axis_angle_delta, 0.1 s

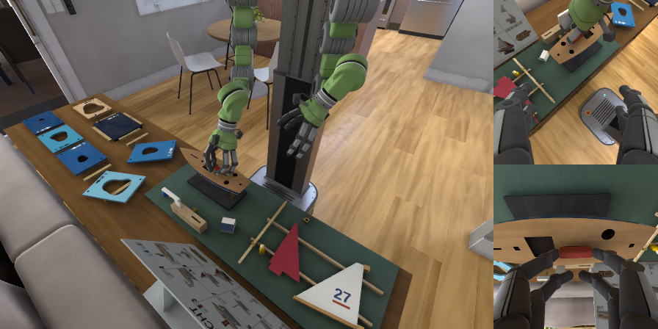R 496 10 873, 41 0 -91, 1 100 0, 45, tips 18 -30 147, 18 31 147, -18 12 142, -18 -12 142. L 321 180 984, 37 -41 -83, -71 -70 4, 126, tips 18 74 147, 18 -74 147, -18 -74 147, -18 74 147. Base. Camera 878 447 1452, -56 -45 -70, -62 79 -1

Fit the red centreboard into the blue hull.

right position: 0.0 0.0 -0.1; rotation: -0.28 -0.57 0.77 0.1; gripper: 3.0; thumb: 0.0 1.2 -0.3; index: 0.0 -1.7 -0.4; middle: 0.0 0.0 0.0; ring: 0.0 0.0 0.0
left position: 0.0 0.0 0.0; rotation: 1.00 -0.09 0.01 0.1
base: 0.0 0.0 0.0
